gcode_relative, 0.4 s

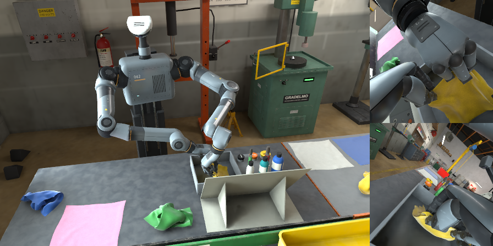R 482 208 903, 7 32 -94, 18 93 33, 0, tips 15 35 124, 24 51 124, 6 50 124, -14 42 56. L 570 192 902, 6 32 -95, 18 93 33, 0, tips 15 -37 124, 24 -50 125, 6 -50 125, -14 -43 56. Base. Camera 1516 -233 1782, -83 25 -50, 31 95 -4

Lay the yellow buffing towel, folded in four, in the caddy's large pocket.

T1 G91 G1 X-3.3 Y-15.8 Z-20.8 A-5.1 B1.0 C0.0 S0.0
T2 G91 G1 X-2.8 Y-15.3 Z-21.1 A-5.0 B1.0 C0.0 S0.0
